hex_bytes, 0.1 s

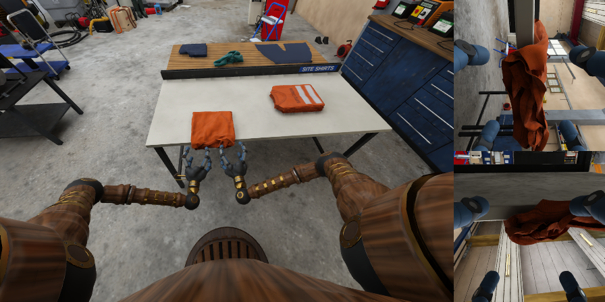R 26 759 527, -21 -2 98, -69 -71 -16, 135, tips 0 -77 179, 77 0 179, 0 77 179, -77 0 179. L -172 770 510, 2 -2 100, -71 -71 0, 134, tips 0 77 179, 77 0 179, 0 -77 179, -77 0 179. Base. Head -5 55. Camera 761, 0 82 57, 100 0 0

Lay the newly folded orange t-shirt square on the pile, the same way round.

80080681C7FB7EF8074F18008008008008008008008008008008008007FD7F48108008008004F9800800800800800800800800800800800800800800800800800
